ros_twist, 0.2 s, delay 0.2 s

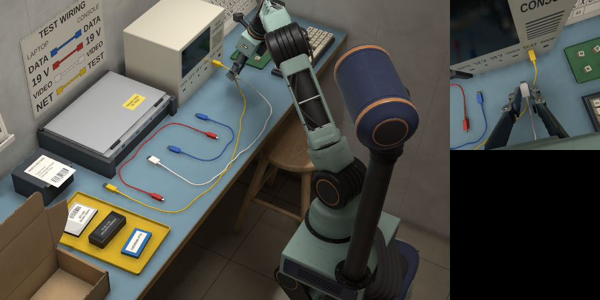R 533 -372 83, 36 0 -93, -3 -100 -1, 20. Base. Camera -295 1242 1412, 34 -65 -68, -87 -49 4

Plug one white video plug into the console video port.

twist: {linear: {x: 0.086, y: 0.002, z: -0.012}, angular: {x: -0.01, y: -0.01, z: 0.04}}
gripper: {position: 0.000}
cmd_vel: {linear: {x: 0.000, y: 0.000}, angular: {z: 0.00}}
